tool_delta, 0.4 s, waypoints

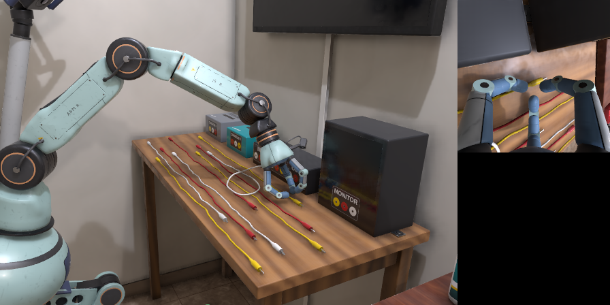R 174 415 905, 41 83 -38, -27 -29 -92, 22, tips 0 -19 132, 16 10 133, -16 10 132. Base. Camera 436, 0 31 95, 100 -1 0

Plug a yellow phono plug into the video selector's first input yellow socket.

R499498512500497502501t500500501i500500500m500500500
